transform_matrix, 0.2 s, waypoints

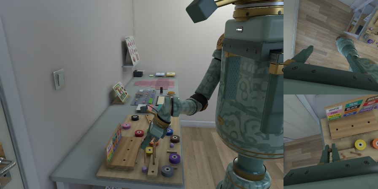R 454 3 149, 53 -7 -85, -14 -99 0, 9. L 292 450 500, 0 0 -100, 0 -100 0, 110. Base. Camera 441 725 611, 2 -95 -31, -100 -1 -3
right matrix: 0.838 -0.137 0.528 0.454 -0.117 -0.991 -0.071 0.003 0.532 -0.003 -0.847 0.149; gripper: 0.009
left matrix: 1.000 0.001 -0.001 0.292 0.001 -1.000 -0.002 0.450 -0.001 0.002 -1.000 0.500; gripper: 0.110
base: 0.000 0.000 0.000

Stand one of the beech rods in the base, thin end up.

right matrix: 0.838 -0.137 0.529 0.497 -0.118 -0.991 -0.071 -0.021 0.533 -0.003 -0.846 0.157; gripper: 0.000
left matrix: 1.000 0.001 -0.002 0.292 0.001 -1.000 -0.001 0.449 -0.002 0.001 -1.000 0.500
